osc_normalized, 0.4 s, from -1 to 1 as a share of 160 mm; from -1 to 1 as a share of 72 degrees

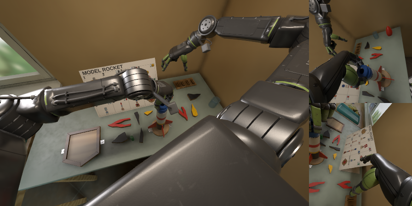R 423 -402 273, 0 0 -100, 62 78 0, 96, tips 15 -12 123, 24 106 124, 6 106 125, -10 40 66, -22 39 60. L 282 -221 271, 1 0 -100, -26 96 -1, 36, tips 15 -18 124, 23 -69 125, 6 -68 125, -10 -43 56, -22 -42 51. Base. Camera 82 -43 675, 46 -31 -83, -56 -83 0

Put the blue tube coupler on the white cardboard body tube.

[0.000, 0.000, 0.000, 0.000, 0.000, 0.000, -1.00, 0.000, 0.000, 0.000, 0.000, 0.000, 0.000, 0.000, 0.000, 0.000, 0.000, 0.000, 0.000, 0.000, 0.000, 0.000, 0.005, -0.002, -0.074, 0.000, 0.000, 0.000, 0.57, 0.000, 0.000, 0.000, 0.000, 0.000, 0.000, -0.002, 0.007, -0.003, 0.000, 0.000, 0.000, 0.000, 0.000, 0.000, 0.000, 0.000, 0.000]
